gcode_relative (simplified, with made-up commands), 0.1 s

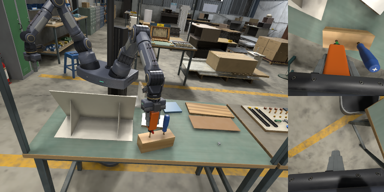R 410 -329 181, 0 0 -100, 0 100 0, 0. L 507 601 171, 15 15 -98, -71 70 0, 42. Base. Camera 1137 769 682, -82 -30 -49, -40 91 11

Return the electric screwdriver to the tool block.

T2 G91 G1 X-0.1 Y0.0 Z-3.3 A0.0 B0.0 C0.0 S31.8
